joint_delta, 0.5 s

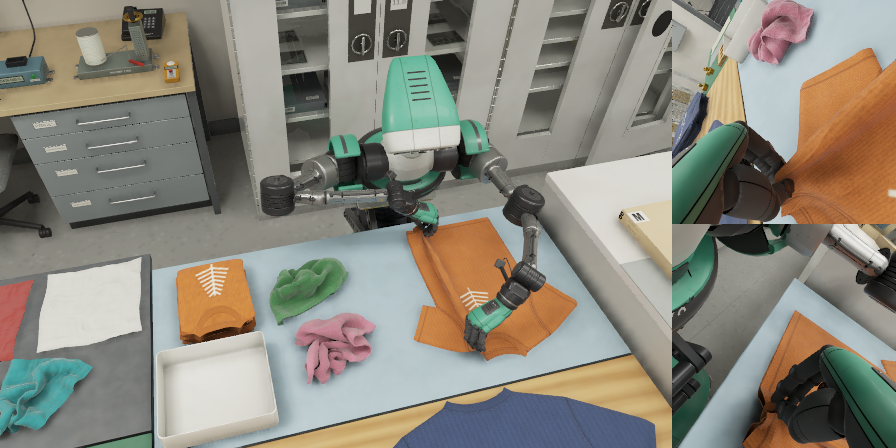R joints 136 52 -97 139 120 -50 -10, 317 0 845, -9 1 -100, -5 100 2, 0, tips 14 50 120, 22 56 125, 3 57 125, -12 52 122, -28 54 109. L joints 111 15 -71 47 102 -71 -63, 739 26 843, 25 -1 -97, -5 100 -3, 0, tips 15 -46 121, 16 -60 125, 3 -56 124, -12 -53 122, -27 -54 109. Torso joints 76. Base. Camera 1444 -477 2077, -69 13 -71, 19 98 -1

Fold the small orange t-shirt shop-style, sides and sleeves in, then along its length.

R519482514485527493507500t505524486i498480491m501490496r500500500l500500500 L514500509490502481499500t505471483i504524490m502509495r500500500l500500500
